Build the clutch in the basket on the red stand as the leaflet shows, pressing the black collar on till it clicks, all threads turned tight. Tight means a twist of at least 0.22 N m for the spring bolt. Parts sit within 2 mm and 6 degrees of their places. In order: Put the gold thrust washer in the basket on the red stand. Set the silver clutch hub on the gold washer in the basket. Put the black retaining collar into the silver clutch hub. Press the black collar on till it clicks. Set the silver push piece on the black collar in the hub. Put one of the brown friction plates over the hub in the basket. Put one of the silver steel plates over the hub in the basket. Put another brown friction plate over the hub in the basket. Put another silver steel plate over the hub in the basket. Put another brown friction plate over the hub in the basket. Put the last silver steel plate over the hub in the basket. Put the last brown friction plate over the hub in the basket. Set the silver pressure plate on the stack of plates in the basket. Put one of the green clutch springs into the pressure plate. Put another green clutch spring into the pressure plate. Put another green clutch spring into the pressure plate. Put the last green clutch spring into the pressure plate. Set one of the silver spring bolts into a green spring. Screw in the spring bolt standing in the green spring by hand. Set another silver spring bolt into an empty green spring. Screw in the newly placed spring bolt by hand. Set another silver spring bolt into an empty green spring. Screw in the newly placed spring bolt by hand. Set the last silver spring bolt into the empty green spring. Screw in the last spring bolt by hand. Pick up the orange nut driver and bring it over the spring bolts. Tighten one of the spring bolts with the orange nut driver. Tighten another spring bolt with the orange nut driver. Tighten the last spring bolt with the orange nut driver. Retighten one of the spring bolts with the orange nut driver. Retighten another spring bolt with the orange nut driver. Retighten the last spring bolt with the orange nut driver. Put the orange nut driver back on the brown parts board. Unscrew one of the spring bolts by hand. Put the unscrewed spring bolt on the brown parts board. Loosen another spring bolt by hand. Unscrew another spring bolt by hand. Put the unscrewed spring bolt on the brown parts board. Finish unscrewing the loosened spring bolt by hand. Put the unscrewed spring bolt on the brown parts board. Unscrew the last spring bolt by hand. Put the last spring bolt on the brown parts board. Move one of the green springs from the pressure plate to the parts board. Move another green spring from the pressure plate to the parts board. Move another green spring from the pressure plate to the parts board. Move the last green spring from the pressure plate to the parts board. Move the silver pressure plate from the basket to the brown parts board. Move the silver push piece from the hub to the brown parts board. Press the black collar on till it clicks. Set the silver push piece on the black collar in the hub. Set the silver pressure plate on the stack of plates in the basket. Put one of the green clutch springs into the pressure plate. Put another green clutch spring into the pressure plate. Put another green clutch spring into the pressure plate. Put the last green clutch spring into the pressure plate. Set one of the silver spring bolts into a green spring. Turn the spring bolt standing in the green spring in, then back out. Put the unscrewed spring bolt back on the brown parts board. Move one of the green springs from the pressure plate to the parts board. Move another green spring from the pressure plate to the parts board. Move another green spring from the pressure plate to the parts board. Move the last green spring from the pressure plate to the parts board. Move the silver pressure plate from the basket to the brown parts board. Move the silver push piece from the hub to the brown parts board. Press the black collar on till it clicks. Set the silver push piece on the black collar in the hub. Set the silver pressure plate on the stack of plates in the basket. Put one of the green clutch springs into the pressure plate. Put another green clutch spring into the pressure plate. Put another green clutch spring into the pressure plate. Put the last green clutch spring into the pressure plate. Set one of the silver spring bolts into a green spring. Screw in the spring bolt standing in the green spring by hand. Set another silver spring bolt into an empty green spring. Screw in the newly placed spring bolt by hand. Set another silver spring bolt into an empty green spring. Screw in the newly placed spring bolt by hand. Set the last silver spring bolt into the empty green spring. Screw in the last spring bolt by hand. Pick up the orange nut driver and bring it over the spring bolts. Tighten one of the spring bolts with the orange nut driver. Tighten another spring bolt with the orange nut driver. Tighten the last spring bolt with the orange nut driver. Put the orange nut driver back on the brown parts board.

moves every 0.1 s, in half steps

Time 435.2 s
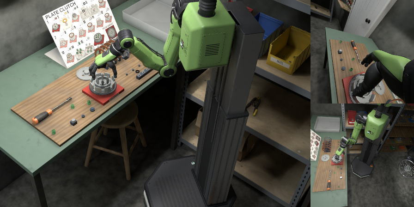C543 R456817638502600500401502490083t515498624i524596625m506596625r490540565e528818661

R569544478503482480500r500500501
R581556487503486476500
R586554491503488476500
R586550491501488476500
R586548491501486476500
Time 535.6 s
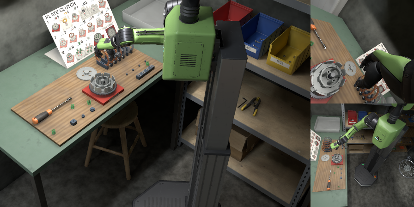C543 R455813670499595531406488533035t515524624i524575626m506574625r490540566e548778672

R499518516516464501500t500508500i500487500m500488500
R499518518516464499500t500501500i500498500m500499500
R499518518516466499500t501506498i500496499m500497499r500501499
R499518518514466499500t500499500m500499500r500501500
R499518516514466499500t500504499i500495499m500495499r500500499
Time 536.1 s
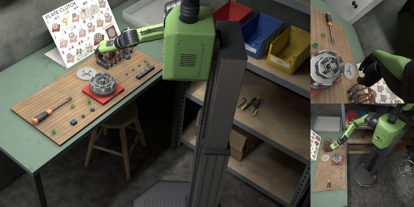C543 R454817675487590542401486500018t515532623i524564625m506565625r490541565e553768680

R499518518514466499500t501508498i499494499m500494498r500500497
R499518518514464499500t500501500i500499500m500497500r500500501
R501518518514464499500t500499500m500500501r500500501
R501518520514466499500t500503499i500499500m500498500r500500499
R501516520514466499500t500498500i500501500m501500500r500500501
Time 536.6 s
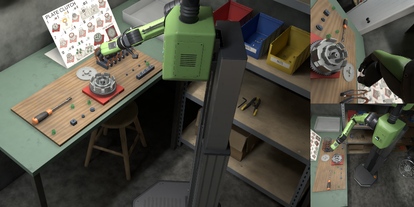C543 R453822680474584548406489468011t515535623i523561625m506561625r490540565e555759687

R503516522512464501500t500503500i500499500m500498499r500500499
R505516522512464501500t500507498i499496499m500496498r500500497
R507516524512464501500t501510497m499495498r500500497
R509514524512464501500t499495502i501501501m500502502r500500502
R509512526512464503500t499491503r500500504
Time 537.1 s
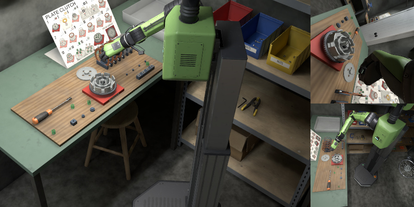C543 R454826686458578546421493439001t516541621i523558624m506557623r490540563e554750692

R512512527512466503500
R516510529512466503500
R518508529512466505500m500501500
R516504533512468505500
R516502535512472505500
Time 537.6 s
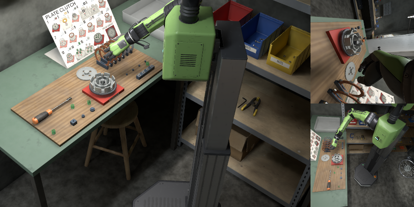C543 R457828693442571539444498417013t515533624i524561625m506561626r490540566e552745694

R514500531510478505500
R509500522506486506500
R505500512
R502500504502498500500
hold
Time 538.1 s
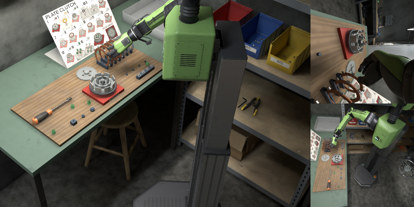C543 R459828698435567535454501411013t515533624i524561625m506561626r490540566e551743695

hold
hold
R496502500500504500500
R494504502500510502500
R490506503498514502500
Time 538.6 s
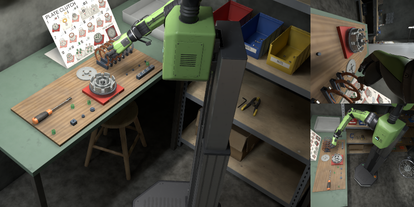C543 R458828698436567538450501414013t515533624i524561625m506561626r490540566e552744695

R490508505498516502500
R490508503498516502500
R492508502500516500500
R490508503500516500500
R490508503498516502500
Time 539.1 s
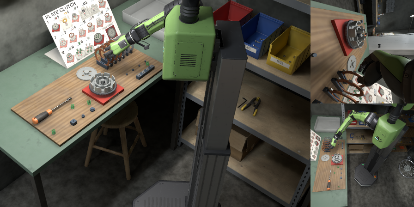C543 R456830700442567546438500422013t515533624i524561625m506561626r490540566e553750692

R490508503496514504500
R492508504496512504500
R492508506496510504500
R492508506496510504500
R494508504496508504500
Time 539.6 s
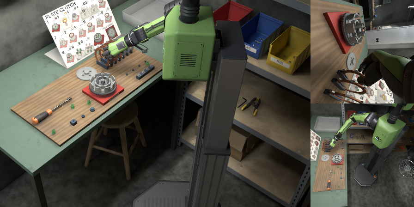C543 R454833701444567549430495428013t515533624i524561625m506561626r490540566e554756688

R494508502496508504500
hold
R498502500
hold
Rt500504500i500495500m500494500
hold
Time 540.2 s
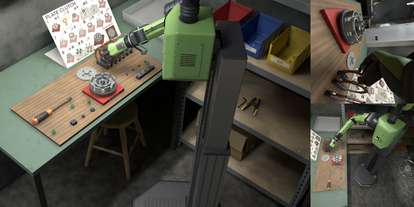C543 R453834702445567550429493430012t515533624i524560625m506560626r490540566e554759687

Rt500504500i499495500m500494500
Rt500504500i499494500m500494499
Rt500504500i500495500m500495500
Rt500504500m500499499
Rt501507498i499497499m500496498r500500499
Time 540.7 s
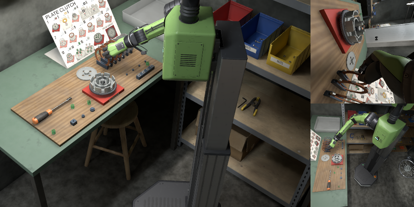C543 R453833701444567550429493430001t515538625i524552626m506554626r490540566e554759687

Rt502514494i498494497m499493495r500500497
Rt502520491i497491495m499489494
Rr500500497
R500496498500498500500t502520492i498490496m499489495r500500497
R502494498502496500500t503519492
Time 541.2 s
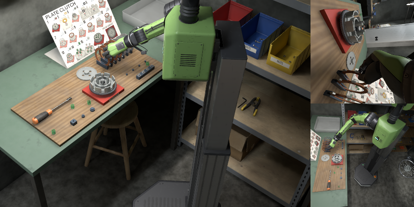C543 R453833701444567549429493430000t515539624i524552625m506553625r490541561e554758687

R502492498506494500500r500500497
R500492500508492498500
R500490498508492498500i497491496r500501497
R500490498506492498500
R500484500504492498500
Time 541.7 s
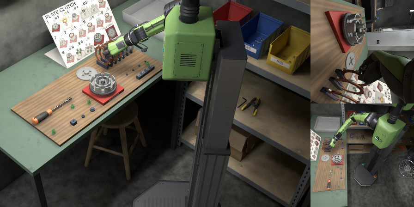C543 R453831701442565549434498425000t515539624i523552625m506552625r490541558e554755689

R496472504500494494500r500501498
R492462508493496488500
R493458510489498485500
R493460510485498483500
R492464508485498481500
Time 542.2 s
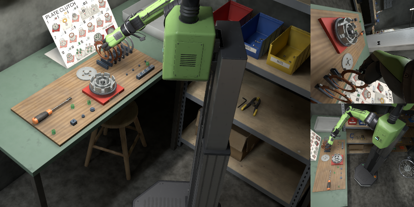C543 R452822703448575542437499423000t515540624i523552625m506552625r490542556e547739697

R494470502487498481500
R494476494491498482500
R497488484503494486500
R505502474518486493500
R512512469528482500500
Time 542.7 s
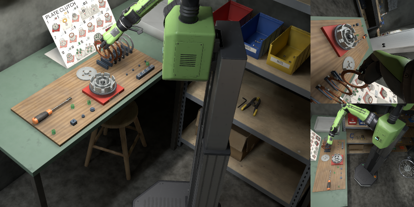C543 R452819700455579541442509419000t515540624i523552625m506552625r490542556e537725701

R516516467532480502500
R518514467534478502500
R518510467534478502500
R518508467534478502500
R520508467532478502500
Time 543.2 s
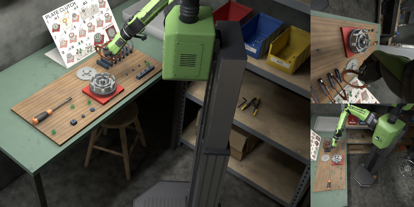C543 R456822692444564553458533416000t515540624i523552625m506552625r490542556e541730700

R522506467532478500500t501519493r500501500
R522506469532478500500
R522504469532478500500
R522504469532478500500
R520502469534478500500
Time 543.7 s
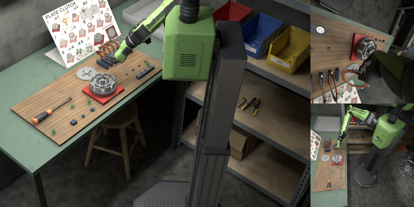C543 R461822684433547557474557422000t515540624i523552625m506552625r490543556e549737697

R520502469534478500500
R518500469534478498500
R518500469532478498500
R514502469532478498500
R512502469532478496500
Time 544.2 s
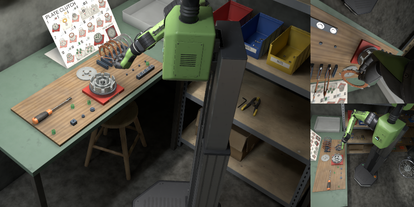C543 R465822676422532554488578438000t515540624i523552625m506552625r490543556e560749690

R512502467534478496500
R510504467534476494500
R506504466532476494500
R502504466532476492500
R498504464532476492500
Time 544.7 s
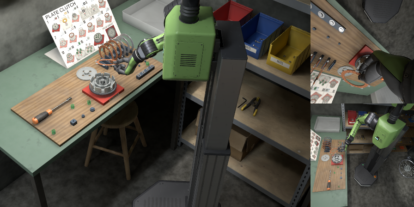C543 R467823667413522545504592462000t515540624i523552625m506552625r490543556e569763677

R494506464530476490500
R492506464529476488500
R490506463529476488500
R488508465527474486500
R490512467523476487500
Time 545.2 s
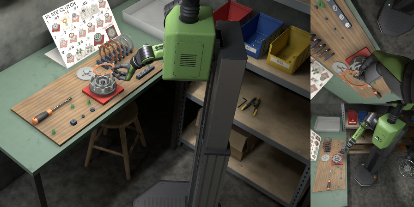C543 R464825658407522530519597489000t515540624i523552625m506552625r490543556e572777661

R492514472519480487500
R495512480513486489500
R497506488508492494500
R500502494
hold
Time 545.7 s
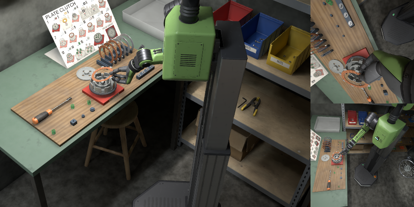C543 R464827654406526524526596499000t515540624i523552625m506552625r490543556e571783653

hold
hold
R500500500
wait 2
R498508502502498498500
R494518502504498496500
R494524502
R496524500502498498500
